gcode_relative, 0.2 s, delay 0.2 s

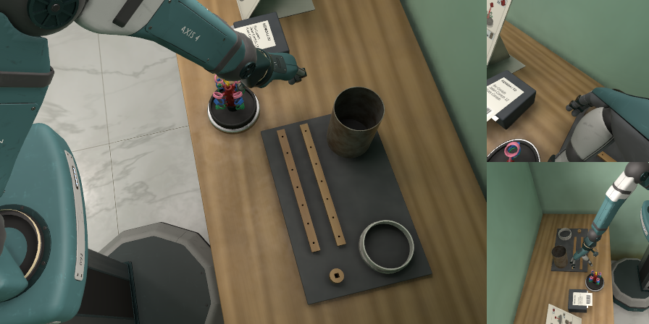R 510 283 160, -21 24 -95, 98 7 -20, 94, tips 15 -8 124, 23 101 125, 7 101 125. Base. Camera 418 -187 945, 1 36 -93, 97 -22 -8

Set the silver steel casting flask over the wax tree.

G91 G1 X3.3 Y-16.1 Z-1.2 A5.2 B-3.4 C-5.8 S93.6
